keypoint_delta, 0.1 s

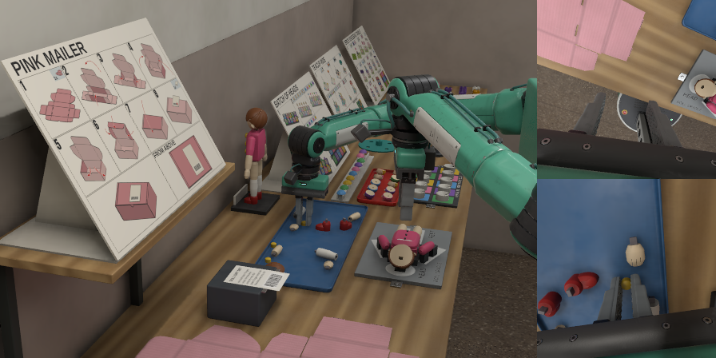R 100 755 1763, 0 100 0, -96 0 28, 13. L 257 517 1273, 1 100 0, 11 0 99, 54. Base. Camera 773, 0 34 94, 100 -1 0

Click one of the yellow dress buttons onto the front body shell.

R500495499489499504513499497 L500500500
